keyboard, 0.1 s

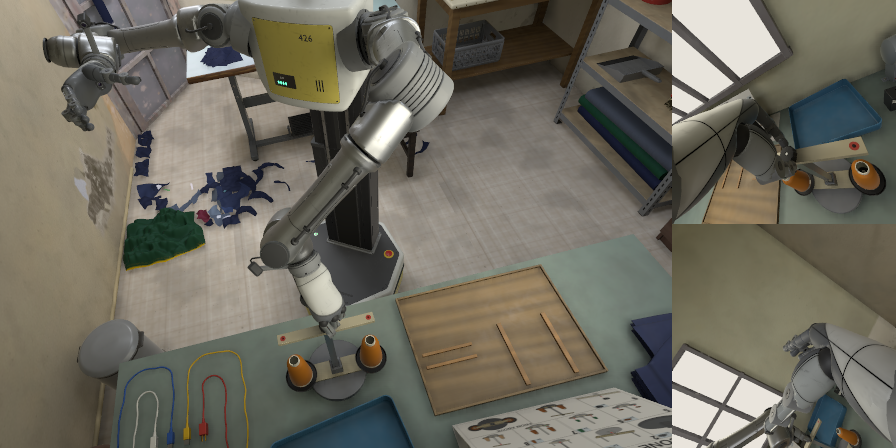R -469 404 654, 82 -8 -57, -57 5 -82, 104, tips 9 -10 133, 25 112 135, 7 113 135, -11 113 131. L -96 797 354, 1 100 0, -56 0 83, 14, tips 15 -29 134, 16 -70 136, 7 -48 67, -11 -47 60. Base. Camera 1104, -7 79 61, 100 9 0

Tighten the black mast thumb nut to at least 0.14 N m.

L> q2 thumb 0 1 0
